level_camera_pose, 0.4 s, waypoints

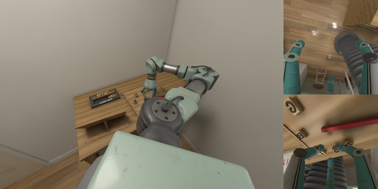R 54 486 476, -6 97 -25, 89 -6 -44, 40, tips 0 -29 146, 24 14 147, -24 14 147. L -429 324 -129, 0 100 0, 27 0 96, 142, tips 0 82 147, 71 -41 147, -71 -41 147. Base. Head -74 43. Camera 1412, 0 68 73, 100 0 0
R514621369494597475589494456040t500500500i500500500m500500500 L393581218500600500527500596142t500500500i500500500m500500500 B500500500 E500500

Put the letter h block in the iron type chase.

R528623365488593466566482427041t500501500
